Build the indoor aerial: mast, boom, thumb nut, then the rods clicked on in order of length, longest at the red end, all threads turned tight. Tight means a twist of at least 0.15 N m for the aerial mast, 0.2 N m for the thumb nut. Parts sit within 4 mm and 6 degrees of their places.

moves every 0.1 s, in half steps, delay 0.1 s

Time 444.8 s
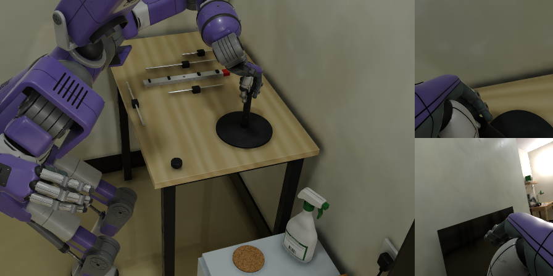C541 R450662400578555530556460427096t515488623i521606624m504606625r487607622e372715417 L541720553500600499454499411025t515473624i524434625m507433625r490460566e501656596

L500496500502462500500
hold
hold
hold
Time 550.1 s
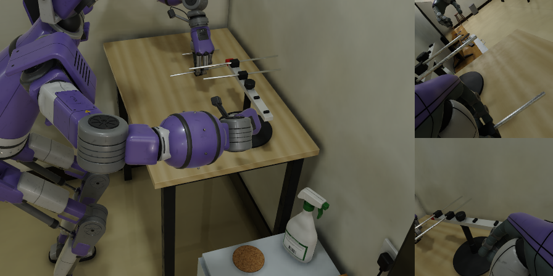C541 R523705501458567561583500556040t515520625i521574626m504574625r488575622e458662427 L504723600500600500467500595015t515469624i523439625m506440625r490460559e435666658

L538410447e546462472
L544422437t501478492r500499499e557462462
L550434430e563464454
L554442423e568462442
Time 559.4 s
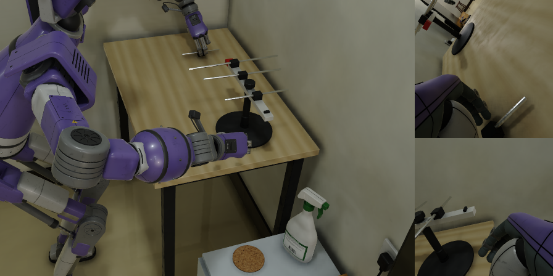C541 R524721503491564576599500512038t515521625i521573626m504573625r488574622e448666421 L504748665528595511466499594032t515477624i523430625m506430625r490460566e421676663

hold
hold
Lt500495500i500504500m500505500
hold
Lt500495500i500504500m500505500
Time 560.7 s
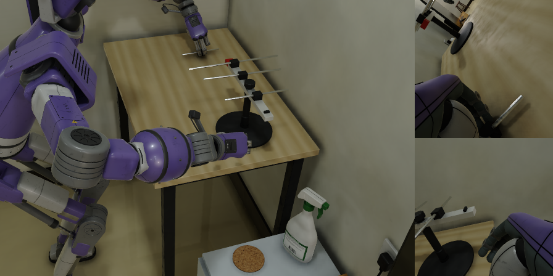C541 R524721503491564576599500512038t515521625i521573626m504573625r488574622e448666421 L504748665528595511466499594016t516469624i524437625m507438625r490460565e420676663

Li498511496m499512495r500500497
L502488499i498512496m499513495r500500497
L502462499
L503438488r500500497
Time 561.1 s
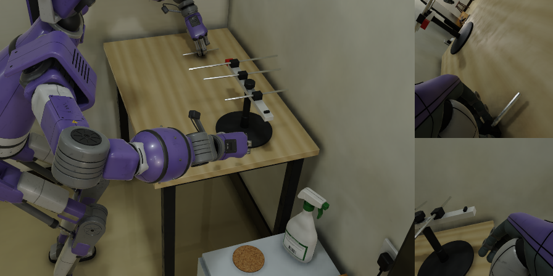C541 R524721503491564576599500512038t515521625i521573626m504573625r488574622e448666421 L505746664528595511466499594015t516468624i523438625m506439625r490460561e420675663

L510420469e484472504
L519414447r500499497
L526426426
L529440414
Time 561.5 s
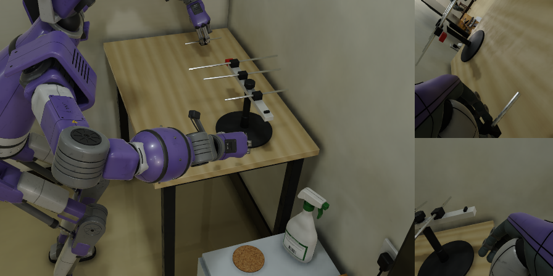C541 R524721503491564576599500512038t515521625i521573626m504573625r488574622e448666421 L507729656528595511466499594015t516468624i523438625m505439625r490459558e418670664

L531444409t501477492m500513494r500499499
L532448405
L532454405e534472488
L534458401r500499499
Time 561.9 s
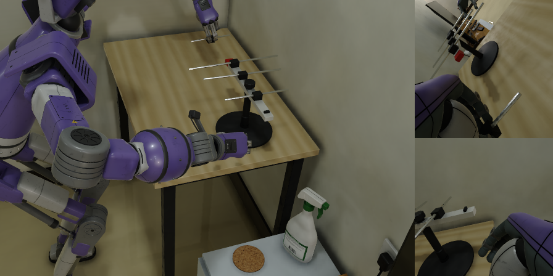C541 R524721503491564576599500512038t515521625i521573626m504573625r488574622e448666421 L514718636528595511466499594015t515468624i523438625m506439625r490458557e424665662

L534462401499502498500
L533464399
L533464397e554466472
L533466399e558458465
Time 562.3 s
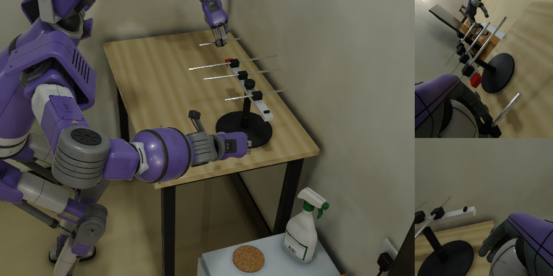C541 R524721503491564576599500512038t515521625i521573626m504573625r488574622e448666421 L520710617529595511467499594015t515468624i523438625m506439625r490457556e432661659

L533470401
L535472397
L535472397
L533474399e559466442
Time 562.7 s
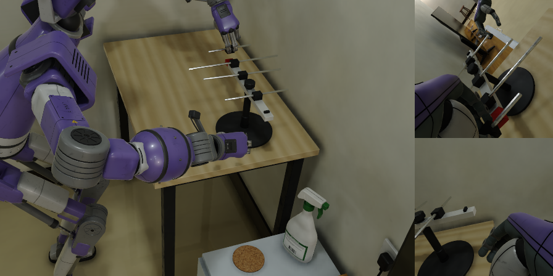C541 R524721503491564576599500512038t515521625i521573626m504573625r488574622e448666421 L528703592529595511467499594015t515468624i523438625m506439625r490457556e448652647

L533476397e559468436
L536480396e558472430
L536482396e555476425
L535484397e552482420
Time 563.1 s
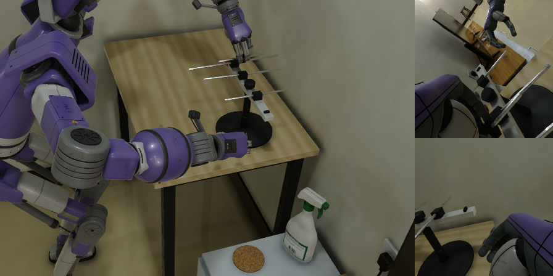C541 R524721503491564576599500512038t515521625i521573626m504573625r488574622e448666421 L536698569529595511467499594015t515468624i523438625m506439625r490457556e461645632

L534486395e550488415
L534492395e544492412
L536496396e543502408
L536502396e540510403
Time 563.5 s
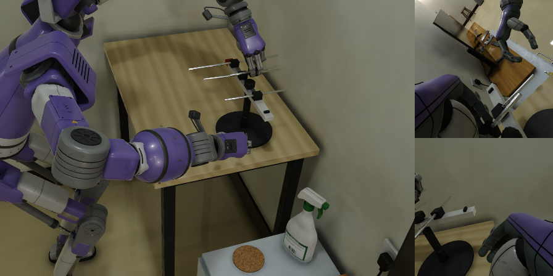C541 R524721503491564576599500512038t515521625i521573626m504573625r488574622e448666421 L543695546529595511467499594015t515468624i523438625m506439625r490457556e471644612

L533512399e534518403
L527526416e526526418
L521540439e519530441
R500500500 L514536468t500477491e510522469
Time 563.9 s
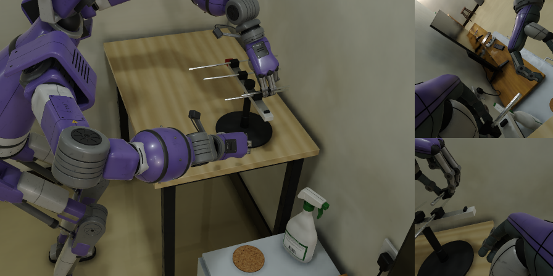C541 R524721503491564576599500512038t515521625i521573626m504573625r488574622e448666421 L550699526528595511467499594015t515468624i523438625m506439625r490457556e477649594

L505518489e505510489
Le500502502
hold
hold
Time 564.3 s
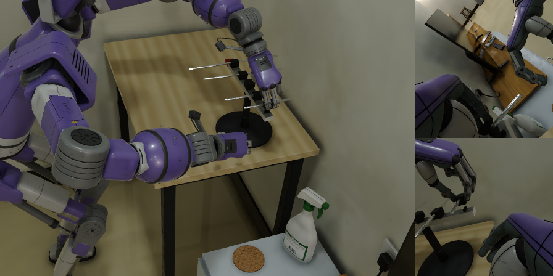C541 R524721503491564576599500512038t515521625i521573626m504573625r488574622e448666421 L551703523529595511467500594015t515468624i523438625m506439625r490457556e478650592

L500510502498506500500
L498516501498512500500
L498516501
L500510500
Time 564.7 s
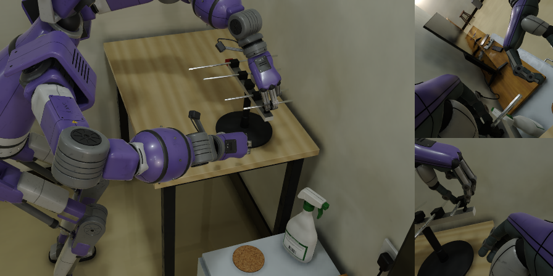C541 R524721503491564576599500512038t515521625i521573626m504573625r488574622e448666421 L551705524530595508471501596015t515468624i523438625m506439625r490457556e478653594

L500510498
L500510498
L500512500
L500512502
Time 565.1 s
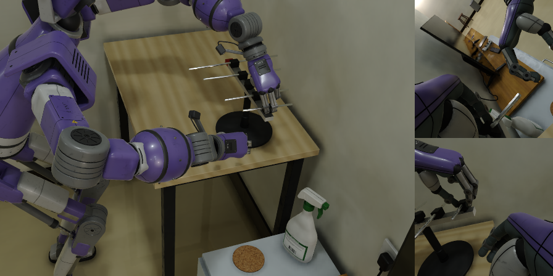C541 R524721503491564576599500512038t515521625i521573626m504573625r488574622e448666421 L551707523530595508472501596015t515468624i523438625m506439625r490457556e478654594

hold
hold
L500508500t503472489i499513495m499516492
L500512500t505459479i497520492m499523487
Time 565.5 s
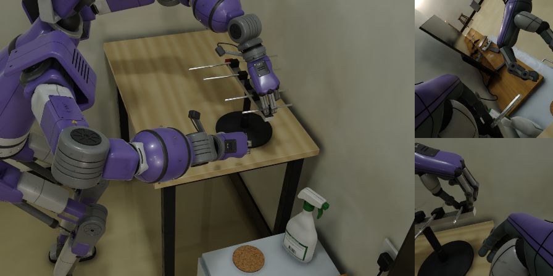C541 R524721503491564576599500512038t515521625i521573626m504573625r488574622e448666421 L550708523530595508472501596014t514468624i523439625m506439625r490457556e479654594

L500520500t506456475i497522490m499524485
L500526502t507455474i497523490m499525485
L500530502
L500534502t508454473m499523488
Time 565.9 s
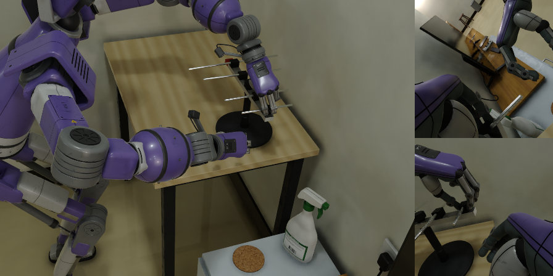C541 R524721503491564576599499512038t515521625i521573626m504573625r488574622e448666421 L550708523531595507471502596013t514468624i525440625m507440624r490457556e479655594

L500534502
hold
hold
hold
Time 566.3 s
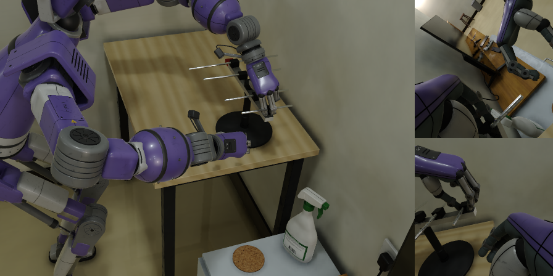C541 R524721503491564576599499512038t515521625i521573626m504573625r488574622e448666421 L550708523531595508471502596013t514468624i526440625m506440624r490457556e479655594

L500522502e504504493
L501514502e501502496
L501506502e500502498
L500500502e500500500
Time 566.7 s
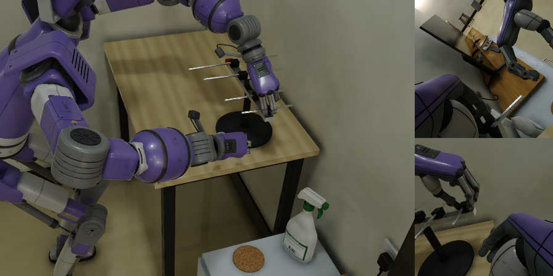C541 R524721503491564576599499512038t515521625i521573626m504573625r488574622e448666421 L550708523530595508471501596013t515468624i526440625m507440625r490457556e478654594

L500498502e500498498
L500496500
L500496500
hold
hold
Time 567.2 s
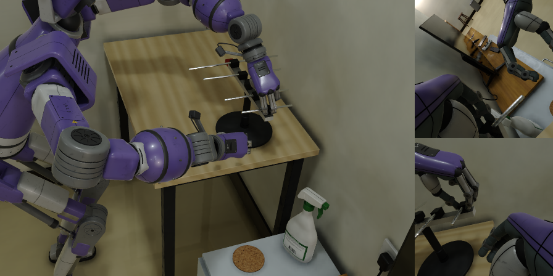C541 R524721503491564576599500512038t515521625i521573626m504573625r488574622e448666421 L551708523530595508471501596013t515468624i526440625m507440625r490457556e478654594

R499500496500504500500 Lt502474490i496511496m499513495
R500500492502508500500 Lt499500500i500501500m500501500
R500500490502508500500 Lt500501500i500499500m500499500
R501502488502508500500 L500494500t500501500i501499500m500499500
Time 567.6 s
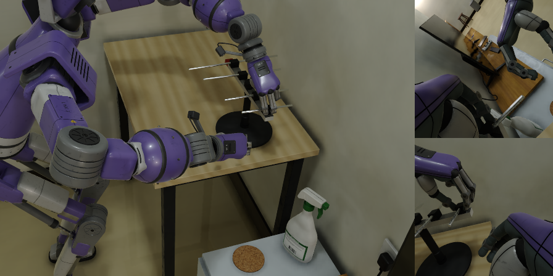C541 R524721501494563577600500508038t515521625i521573626m504573625r488574622e447665421 L550707523530595508472501596017t515470625i526438625m507438626r490457556e478654594

R501502488502508500500 L500470502t500501499i500498499m500498499
R499500487502508500500 L499444504500500502500t500502499i500498499m500498499
R499500487500510500500 L492434523497492512500t500508500i499492500m500492500r500501504
R501500488500510500500 L483438545492482523500r500502506
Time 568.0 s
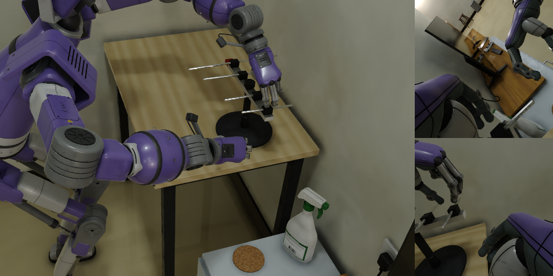C541 R524721498499563578600500501038t515521625i521573626m504573625r488574622e445664420 L550698525527596508470501595023t515473624i526435625m507435625r490457557e477650594

R500500490502508500500 L477452569489476526500t500505500i498495500r500503507e484470548
R500502490502508500500 L472470582489476528500t500501500i498498500m499498500r500501505e476476566
R501502488502508500500 L468484589487478528500r500500504e473486578
R500500490500508500500 L466490588488478526500
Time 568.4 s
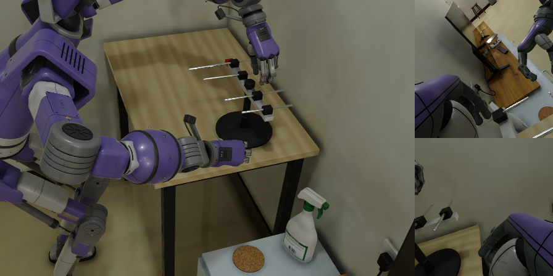C541 R525721496503562579600500496038t515521625i521573626m504573625r488574622e444662420 L544690539508600503455501589033t515478624i524429625m506429625r490460564e474645604

R500500490500508500500 L466494588486478525500r500500502
R501500488502508500500 L466498590484478525500
R501500488502508500500 L468502589484478525500e463510573
R501500488502508500500 L468500589484478525500e461510569
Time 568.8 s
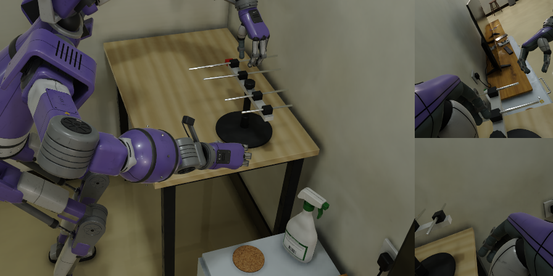C541 R525722494509561579599500489038t515521625i521573626m504573625r488574622e443658420 L535690561489599490439501579033t515477624i524429625m506429625r490460566e466646625

R500500490502508499500 L466500588482478522500e456514570
R500502490500508498500 L466504588480478522500e452520569
R501502488500508500500 L466506588480478522500e451532566
R501500488502508500500 L466506590479478520500e451542564
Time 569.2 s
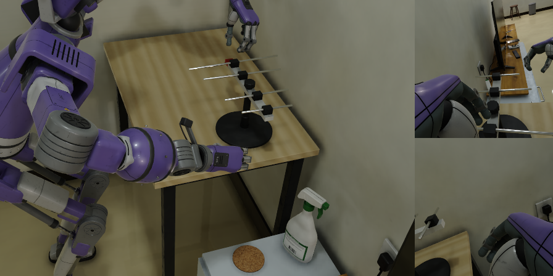C541 R525722491514560579599500483038t515521625i521573626m504573625r488574622e443656421 L527690579476593473426500568033t515477624i524429625m506429625r490460566e456651640

R499500487502510500500 L466506590479478518500e444540560
R498500489502510500500 L464506590479478518500e440530553
R500500490500508500500 L463508592477478517500e441530547
R501500488500508500500 L463508592475478517500e438528542
